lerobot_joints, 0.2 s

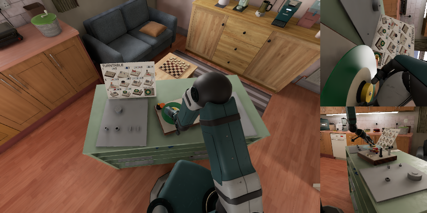R joints -47 52 123 -51 -59, 437 376 120, 71 0 -71, -1 100 0, 28, tips 15 16 124, 14 76 125, 7 43 70. Torso joints 806. Base. Head 32 58. Camera -2 210 903, 45 28 -85, 53 -85 0
{"j1.pos": -47.2, "j2.pos": 52.1, "j3.pos": 123.2, "j4.pos": -50.8, "j5.pos": -58.9, "grip.pos": 29, "thumb_x.pos": 15.0, "thumb_y.pos": 16.4, "thumb_z.pos": 124.3, "index_x.pos": 14.5, "index_y.pos": 76.3, "index_z.pos": 125.3, "middle_x.pos": 6.6, "middle_y.pos": 42.7, "middle_z.pos": 69.9, "t1.pos": 806.1, "forward.pos": 0.0, "left.pos": 0.0, "turn_left.pos": 0.0, "pan.pos": 32.0, "tilt.pos": 58.0}

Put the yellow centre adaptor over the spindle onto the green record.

{"j1.pos": -47.1, "j2.pos": 50.2, "j3.pos": 124.2, "j4.pos": -49.9, "j5.pos": -59.0, "grip.pos": 30, "thumb_x.pos": 15.1, "thumb_y.pos": 16.1, "thumb_z.pos": 124.3, "index_x.pos": 14.5, "index_y.pos": 76.5, "index_z.pos": 125.3, "middle_x.pos": 6.6, "middle_y.pos": 43.3, "middle_z.pos": 73.2, "t1.pos": 806.2, "forward.pos": 0.0, "left.pos": 0.0, "turn_left.pos": 0.0, "pan.pos": 32.2, "tilt.pos": 58.0}
